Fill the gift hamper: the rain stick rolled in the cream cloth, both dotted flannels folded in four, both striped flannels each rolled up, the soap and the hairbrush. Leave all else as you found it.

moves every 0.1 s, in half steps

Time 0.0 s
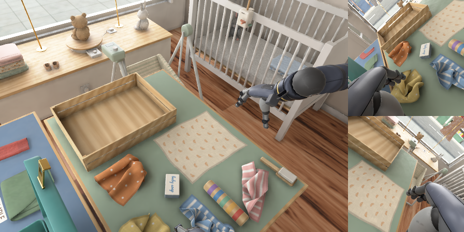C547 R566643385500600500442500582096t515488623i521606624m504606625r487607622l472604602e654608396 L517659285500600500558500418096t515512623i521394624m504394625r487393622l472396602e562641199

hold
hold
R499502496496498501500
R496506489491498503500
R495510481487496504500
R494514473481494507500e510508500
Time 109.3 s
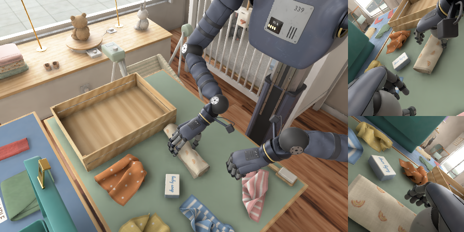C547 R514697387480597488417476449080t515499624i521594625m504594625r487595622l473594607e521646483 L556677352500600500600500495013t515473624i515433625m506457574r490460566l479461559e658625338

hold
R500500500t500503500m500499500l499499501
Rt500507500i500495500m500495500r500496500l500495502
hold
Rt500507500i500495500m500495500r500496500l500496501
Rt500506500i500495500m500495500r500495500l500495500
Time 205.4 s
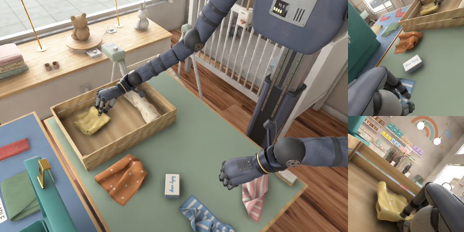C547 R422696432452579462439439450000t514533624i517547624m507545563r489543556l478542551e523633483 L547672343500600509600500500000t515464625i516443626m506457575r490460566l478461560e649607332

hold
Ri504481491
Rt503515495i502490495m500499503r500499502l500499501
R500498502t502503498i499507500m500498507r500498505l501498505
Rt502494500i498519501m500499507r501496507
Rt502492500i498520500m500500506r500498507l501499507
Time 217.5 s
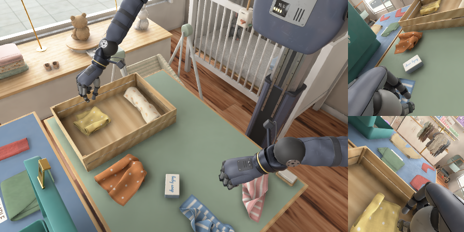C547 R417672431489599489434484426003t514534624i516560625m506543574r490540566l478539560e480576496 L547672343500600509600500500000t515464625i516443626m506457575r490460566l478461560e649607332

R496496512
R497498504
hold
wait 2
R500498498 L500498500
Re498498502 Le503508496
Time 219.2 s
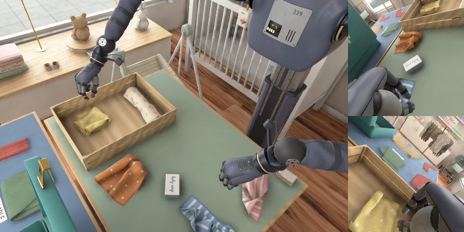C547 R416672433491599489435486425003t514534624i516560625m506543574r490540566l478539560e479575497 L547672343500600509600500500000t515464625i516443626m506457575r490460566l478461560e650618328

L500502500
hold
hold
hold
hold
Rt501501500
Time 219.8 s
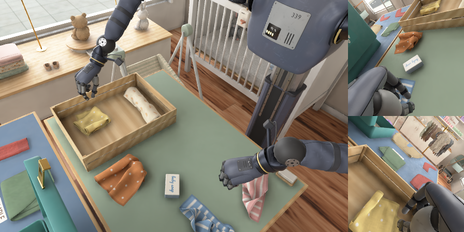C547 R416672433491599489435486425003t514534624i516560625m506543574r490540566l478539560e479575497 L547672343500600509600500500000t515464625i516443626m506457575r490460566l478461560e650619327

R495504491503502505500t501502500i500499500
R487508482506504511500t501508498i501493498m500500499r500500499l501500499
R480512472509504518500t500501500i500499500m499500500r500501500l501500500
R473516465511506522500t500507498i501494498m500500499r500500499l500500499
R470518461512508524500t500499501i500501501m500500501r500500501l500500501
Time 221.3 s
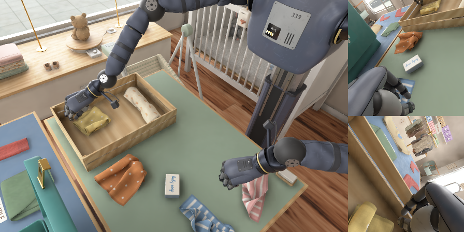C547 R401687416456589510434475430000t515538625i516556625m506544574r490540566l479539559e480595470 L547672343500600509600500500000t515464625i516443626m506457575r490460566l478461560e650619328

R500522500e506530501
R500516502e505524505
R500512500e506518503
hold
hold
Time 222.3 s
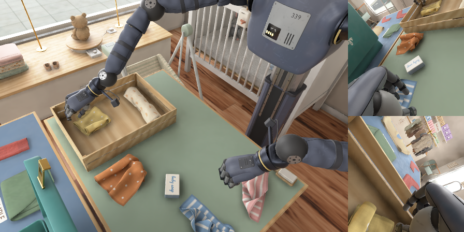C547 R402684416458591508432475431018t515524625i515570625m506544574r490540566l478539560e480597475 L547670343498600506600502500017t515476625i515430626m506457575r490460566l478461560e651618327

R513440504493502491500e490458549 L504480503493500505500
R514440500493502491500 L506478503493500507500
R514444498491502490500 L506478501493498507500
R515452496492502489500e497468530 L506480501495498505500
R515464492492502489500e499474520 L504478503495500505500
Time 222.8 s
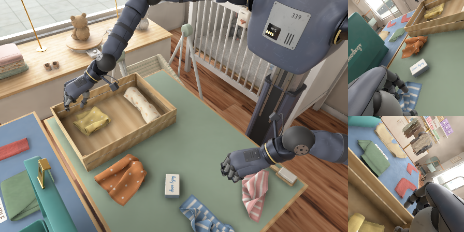C547 R406670416467594502429476434024t515519624i515574625m506544574r490540566l478539560e478586486 L548664343493600500600507501022t515479625i515427626m506457575r490460566l478461560e654617327

R516474486493502491500e499480508 L504478503497502506500
R524480478493504491500e497482495 L506480501497502506500
R532484465494506489500 L506480501499502506500
R541484450492506489500 L506480501499502506500
R548486441492506489500 L504478501499502506500
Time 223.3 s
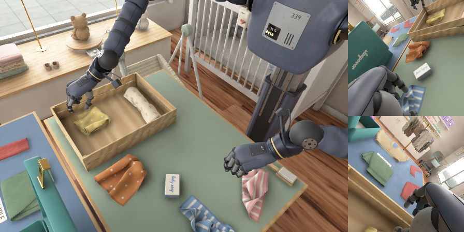C547 R415665407476597496424479439024t515519624i515574625m506544574r490540566l478539560e477582485 L549659343487599498599513499022t515479625i515427626m506457575r490460566l478461560e657614327

R554488430494508489500 L504480501501502506500
R557488424494508489500e500492453 L506480501501502504500
R558490420494508489500 L506480501501504504500
R558492418495508491500 L506480501501504506500
R557496422497508491500 L506480499501504506500
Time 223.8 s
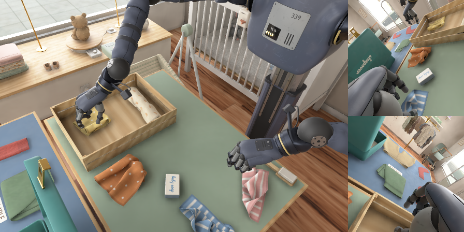C547 R429663388484598493418483445024t515519624i515574625m506544574r490540566l478539560e478581474 L550654344483598499598517497022t515479625i515427626m506457575r490460566l478461560e661611326

R555496426499506492500e510498441 L506480501501502506500
R550496431499506494500e511498435 L504480501501502506500
R545498434501506494500 L506484501501502504500
R540500440503506494500 L506484501501502504500
R538500439503506494500 L504482501501502506500
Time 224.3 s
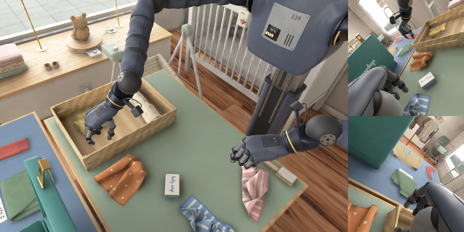C547 R443662369490599495414489450024t515519624i515574625m506544574r490540566l478539560e481582458 L552648344477597501597523495022t515479625i515427626m506457575r490460566l478461560e664607326

R538500441501506494500 L504482503501502506500
R538500441501504494500e524508441 L506484503501502504500
R536502443503504494500e528506440 L506484501499502504500
R536502443503504494500e530512438 L506484501499502504500
R536504443503506494500e534518439 L506486501501502504500
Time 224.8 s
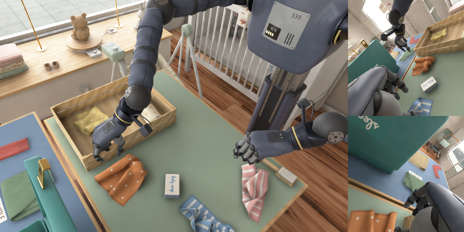C547 R453663353496600497411495454024t515519624i515574625m506544574r490540566l478539560e488585442 L553644344473596501596527493022t515479625i515427626m506457575r490460566l478461560e667604326

R533504445503504496500e538514443 L504484501501502506500
R529504448503504496500 L504486501
R524504455503504496500 L504488503501500504500
R520504465503502496500 L504490503
R514504476502502498500 L502494500500502502500
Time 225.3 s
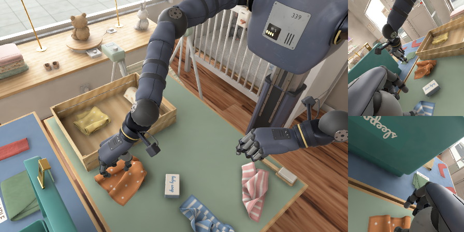C547 R460664342499600500410499457024t515519624i515574625m506544574r490540566l478539560e498589429 L554641345470595502595530492022t515479625i515427626m506457575r490460566l478461560e670601327

R506502489 L500496500
R501502496500500500500 L500500500500500500500
hold
L500500502
hold
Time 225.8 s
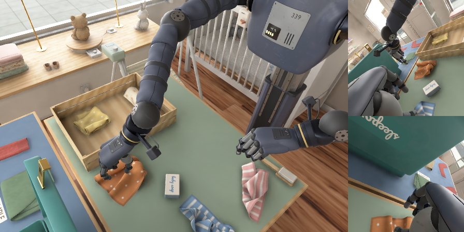C547 R461664341499600500410500457024t515519624i515574625m506544574r490540566l478539560e501590426 L554641345470595502595531492022t515479625i515427626m506457575r490460566l478461560e670600327

R500506502e498504502 L500506500e500506500
R500518502e498518502 L500520500e500518500
R500534500e500532500 L500534500e500532500
R500548500e502544498 L500546500e500542500
R500554500e502550498 L500554500e500548502
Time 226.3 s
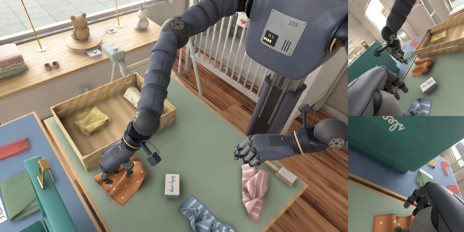C547 R461673341499600500410499457024t515519624i515574625m506544574r490540566l478539560e501597426 L554649344470595502595531492022t515479625i515427626m506457575r490460566l478461560e670606327

R500548500e502546498 L500548500e500546502
R500536498e500540500 L500538500e500540500
R500538500e500540500 L500538502e500540500
R502538500e500540500 L500538502e500540500
R500538500e500538500 L500538500e500538500
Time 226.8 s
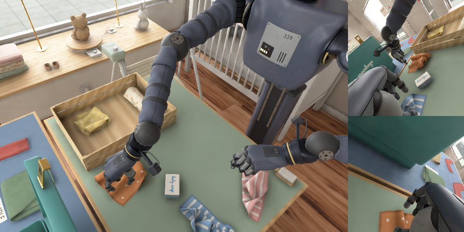C547 R461684341499600500410500457024t515519624i515574625m506544574r490540566l478539560e501608426 L554660345469595502595531492022t515479625i515427626m506457575r490460566l478461560e670618327

R500538500e500538500 L500538500e500538500
R500538500e500538500 L500538500e500538500
R500536500e498536500 L500536500e500538500
R500538500e498540500 L500538500e500540500
R500536500e498538502 L500536502e500540500
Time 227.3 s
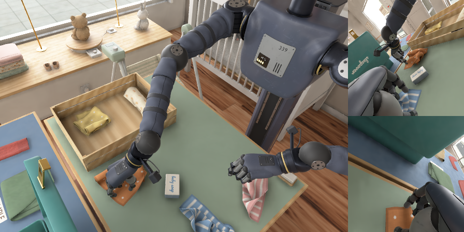C547 R461694341499600500410499457024t515519624i515574625m506544574r490540566l478539560e501619426 L554671344469595502595531492022t515479625i515427626m506457575r490460566l478461560e670628327

R500528500e495532503 L500528502e500534498
R500512502 Le500518498
hold
hold
hold
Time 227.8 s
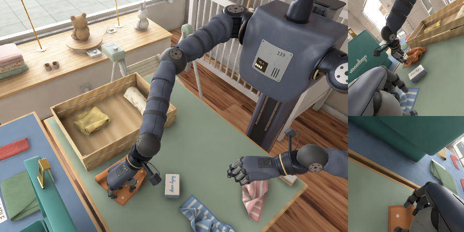C547 R461696341499600500410499457024t515519624i515574625m506544574r490540566l478539560e500622427 L554673345469595502595531492022t515479625i515427626m506457575r490460566l478461560e670632326

hold
R500512498500500498500
R500520498
hold
R500504498
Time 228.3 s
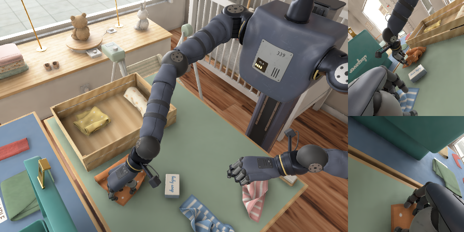C547 R461699340500600500410500457024t515519624i515574625m506544574r490540566l478539560e502625426 L554673345470595502595531492022t515479625i515427626m506457575r490460566l478461560e670633326

R500500500
hold
hold
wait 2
R500504500
R500508500
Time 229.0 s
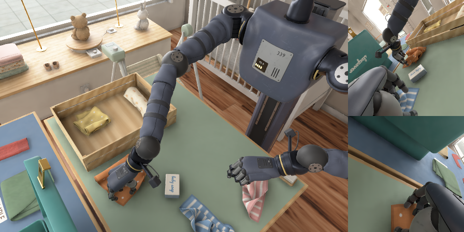C547 R461699340500600500410500457024t515519624i515574625m506544574r490540566l478539560e502625426 L554673345469595502595531492022t515479625i515427626m506457575r490460566l478461560e670633326

R500512500
R500512500
R500514502
hold
R500514500500502500500 L498502498
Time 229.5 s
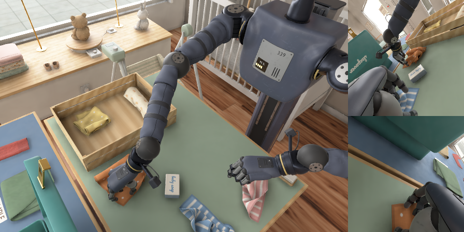C547 R461700340500600500410500457024t515519624i515574625m506544574r490540566l478539560e502626425 L554673345469595502595531492022t515479625i515427626m506457575r490460566l478461560e670632327

hold
R500512502t501501500
Ri500500501
Rt501501500
hold
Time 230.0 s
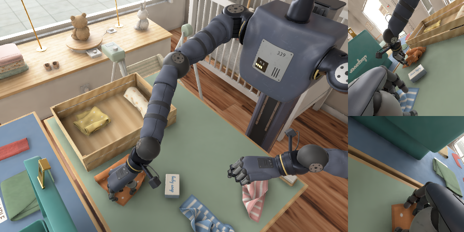C547 R461700340500600500409500458024t515519624i515573626m506544574r490540566l478539560e502626425 L554673345469595502595531492022t515479625i515427626m506457575r490460566l478461560e670632327

hold
hold
Rt501505500i500493500
hold
R500514502i500493499
R502514502t500504500i500492499
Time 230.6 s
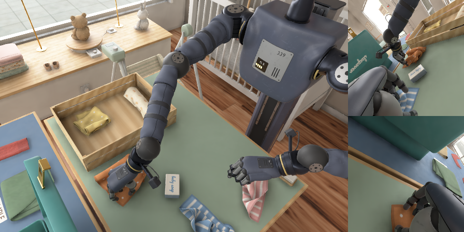C547 R460700340499600499409499458019t515522624i515569626m506543574r490540566l478539560e502626425 L554673345469595502595531492022t515479625i515427626m506457575r490460566l478461560e670632327

Rt500504500
Rt500504500i500495500
Rt500504500i500495500
Rt500505500
Ri501495500
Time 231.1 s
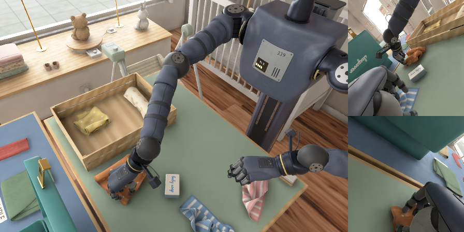C547 R461700340500600500409500458012t515526624i515561626m506543574r490540566l478539560e502626425 L554673345469595502595531492022t515479625i515427626m506457575r490460566l478461560e670632327

Rt501506500i501495500
Rt501506500i501495500
Rt500506500i500494500
Rt500504500i500494500
Rt501501499i501494499
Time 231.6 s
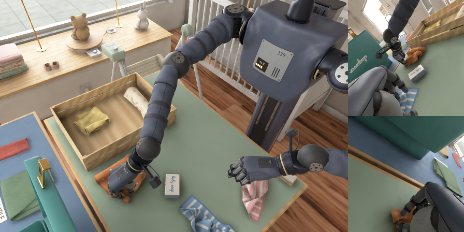C547 R461700340500600500409500458004t514530625i516554626m506543574r490540566l478539560e502626425 L554673345469595502595531492022t515479625i515427626m506457575r490460566l478461560e670632327

R498514502i501493498
Rt501505499i501497499
Rt501510498i501495498m500500499r500500499l500500499
Rt501514497i501492497m500500497r500500497l501500497
Rt501512497i501492497
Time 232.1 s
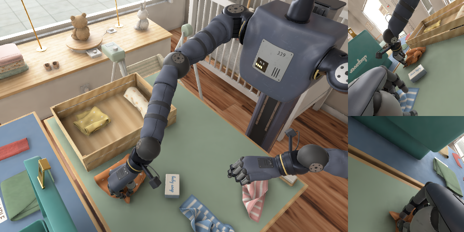C547 R461700340500600500409500458000t515533624i517548624m506544573r490540565l479539558e503626425 L554673345469595502595531492022t515479625i515427626m506457575r490460566l478461560e670632327

Rm500500497r500500497l501501497
R498514502m500500497r500500497l501501497
Rm500500497
Rm500500497r500500497l500500498
Rm500500497l500500498
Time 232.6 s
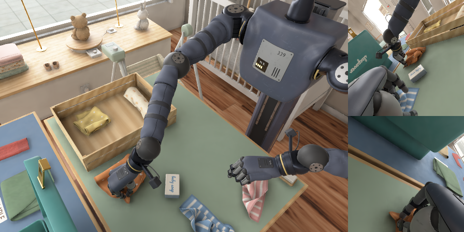C547 R461700340500600500409500458000t515533624i517548625m506544568r490540561l479540554e503626425 L554673345469595502595531492022t515479625i515427626m506457575r490460566l478461560e670632327

Rm500500497r500501497l500500498
Rm500500497l500501498
R498512502m500500497
Rm500501498r499501499
R498514502r499501499l500501499
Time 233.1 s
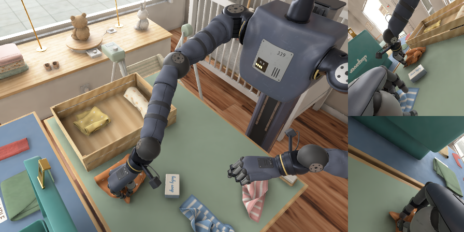C547 R461700340500600500409500458000t515533624i517548625m506544563r490542557l479541552e503626425 L554673345469595502595531492022t515479625i515427626m506457575r490460566l478461560e670632327

Ri502491497m500501499
Rr500501499
Rt502513497i502490496
Rt502514497i501490496r500501499
R498512502
Rt501514496
Rt501514496i500489495
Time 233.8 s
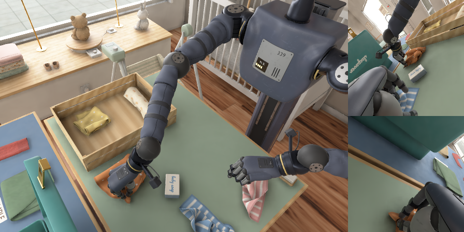C547 R461700340500600500409500458000t514534624i518548625m506545562r490543556l478542551e502626425 L554673345469595502595531492022t515479625i515427626m506457575r490460566l478461560e670632327

R498514502
Ri502488495
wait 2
R498504502t503518494i503483492
R497502504t503519494i503482492
R497496504
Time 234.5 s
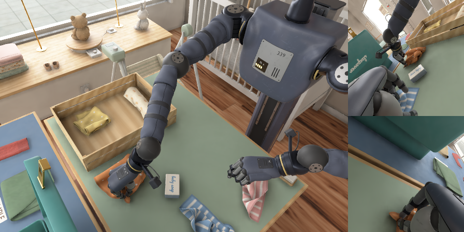C547 R461700340500600500409500458000t514535624i518549625m506545562r490543556l478542551e502625426 L554673345469595502595531492022t515479625i515427626m506457575r490460566l478461560e670632327

R499486504
R504478503i502481491
R504474501
R502474500
R502478502
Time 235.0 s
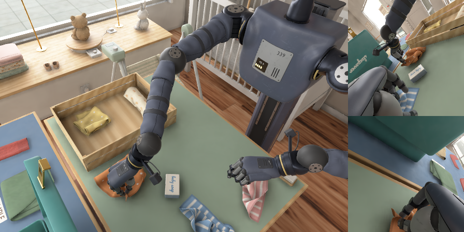C547 R461695341500600500409500458000t514536624i518549625m506545562r490543556l478542551e500622427 L554673345469595502595531492022t515479625i515427626m506457575r490460566l478461560e670632327

R502484502
R502488502
hold
R500498500
hold
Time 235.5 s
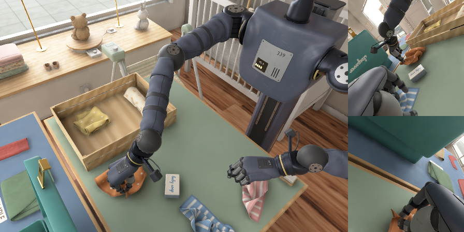C547 R462692341500600500409500458000t514536624i518549625m506545562r490543556l478542551e498620428 L554673345469595502595531492022t515479625i515427626m506457575r490460566l478461560e670632327

hold
hold
R500496500 L500494500
R500486500e500482498 L500486500e500486500
R500474500e500470498 L500474500e500472500
R500462500e500462500 L500464502e500464500
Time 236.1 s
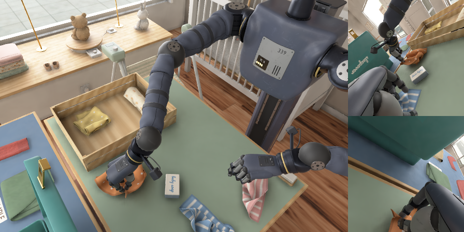C547 R462688341500600500409500458000t514536624i518549625m506545562r490543556l478542551e498617428 L554669344469595502595531492022t515479625i515427626m506457575r490460566l478461560e670629326

R502456502e498458502 L500456502e500460500
R500446502e497452504 L500446500e500454500
R500448500e498452502 L500448500e500452500
R500454500e500454500 L500456500e500456500
R500458500e500458500 L500460500e500458500
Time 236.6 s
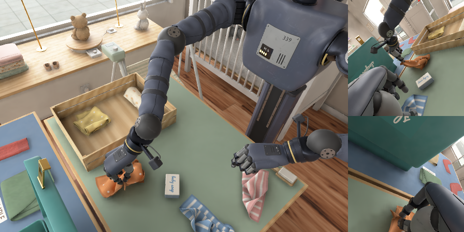C547 R462675341500600500409500458000t514536624i518549625m506545562r490543556l478542551e498605428 L554656345470595502595531492022t515479625i515427626m506457575r490460566l478461560e670618326

R500458500e500458500 L500458500e500458500
R500456500e500458500 L500456500e500458500
R500458500e500458500 L500458502e500458500
R500458502e500458500 L500458502e500458500
R500458502e500456500 L500458500e502456500
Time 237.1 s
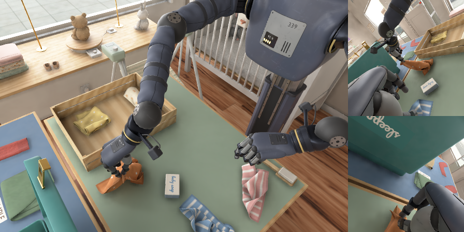C547 R462664341500600500409500458000t514536624i518549625m506545562r490543556l478542551e498593428 L554645345469595502595531492022t515479625i515427626m506457575r490460566l478461560e670607326

R500456500e500456500 L500456500e502456500
R500456500e500458500 L500458500e502456500
R500456500e500456500 L500454500e500456500
R500458500e500456500 L500458500e502456500
R500458500e500458500 L500458500e502456500
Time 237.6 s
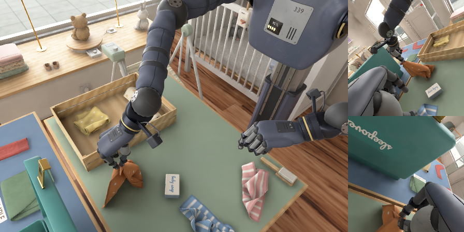C547 R462652341500600500409500458000t514536624i518549625m506545562r490543556l478542551e498582428 L554633345469595502595531492022t515479625i515427626m506457575r490460566l478461560e670595326

R500456500e500456500 L500458500e502456500
R500454502e500454500 L500454500e500456500
R500458500e500456500 L500456502e500456500
R500466500e502462498 L500466502e500460500
R500476500e502472498 L500476500e502468502
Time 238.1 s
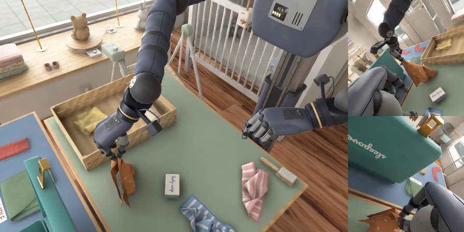C547 R462642341500600500409500458000t514536624i518549625m506545562r490543556l478542551e498570428 L554623345469595502595531492022t515479625i515427626m506457575r490460566l478461560e670583326

R500486500e502482500 L500488500
Re500496500
R500500500
hold
hold
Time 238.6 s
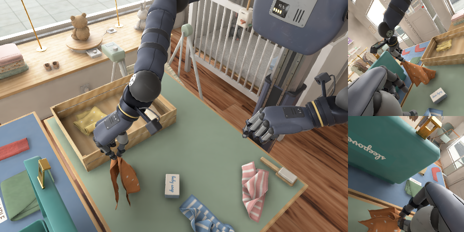C547 R462641341500600500409500458000t514536624i518549625m506545562r490543556l478542551e499569428 L553622345470595502595531492022t515479625i515427626m506457575r490460566l478461560e670582327

hold
R502484502500498500500 L504504503500500502500
R502470502500496502500 L506512503
R501452506497496506500 L507520505501502504500
R505440509497496506500 L507526505
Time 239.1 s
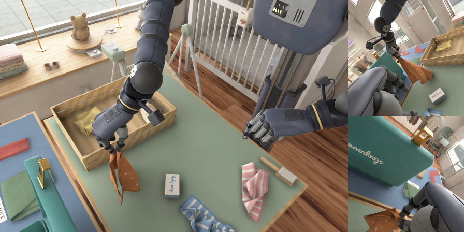C547 R462634342498600499410497456000t514536624i518549625m506545562r490543556l478542551e496565430 L554625345467594503594533491022t515479625i515427626m506457575r490460566l478461560e671581327

R508432513497494506500 L509530508501502504500
R514434516497492506500e476450533 L509532508501504506500
R515444523497492506500e478448535 L509532508501504506500
R516454525497492506500e480458537 L509530508501504506500
R521464530497490506500 L509530508501504506500
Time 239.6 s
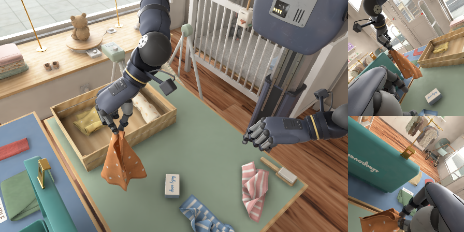C547 R465619347492600495414491450000t514536624i518549625m506545562r490543556l478542551e490553439 L557633347463593505592538489022t515479625i515427626m506457575r490460566l478461560e674582329

R527472535497490506500 L509530508501504506500
R536476542497490504500 L509526508501504508500
R543480550497490504500 L509526508501504508500
R548482554497488504500e481474554 L509526508501504506500
R549484559497488504500e483476556 L509526510501504506500
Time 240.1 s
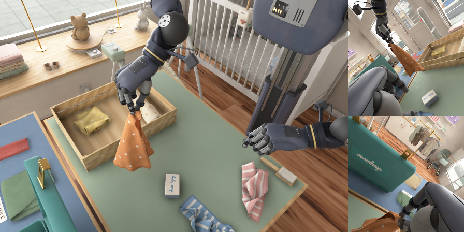C547 R476613359488599491420485442000t514536624i518549625m506545562r490543556l478542551e484546453 L559641349457590507589544486022t515479625i515427626m506457575r490460566l478461560e675583330

R551488559497488504500e485482552 L509526508501504506500
R551492557497490504500e488486549 L509526510501504506500
R550496553500490502500e491490541 L507526507501504506500
R546500550500488502500e491494541 L509528508501504504500
R545502548500488502500e492496539 L509526506501504504500
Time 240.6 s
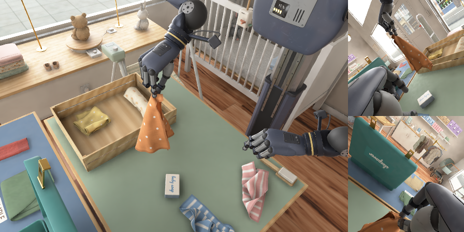C547 R489612374486598488427481434000t514536624i518549625m506545562r490543556l478542551e481543465 L561648351452587510586549483022t515479625i515427626m506457575r490460566l478461560e674582329

R547504548498488502500e494498534 L509526508501506504500
R547506548498488502500 L509526510501506504500
R547510548500488502500 L509526510501504504500
R543512544500488500500 L509526510501504504500
R540512539500490500500e497506520 L509524508499504504500
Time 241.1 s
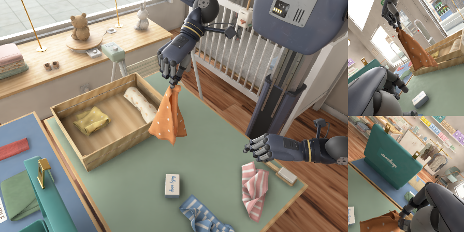C547 R501614386486598484435479427000t514536624i518549625m506545562r490543556l478542551e479544474 L563655354449585513583552480022t515479625i515427626m506457575r490460566l478461560e671582327

R531510532500492500500e500502512 L505516505500504502500
R523508522500494500500 L503512505
L502506502
R504502503
hold
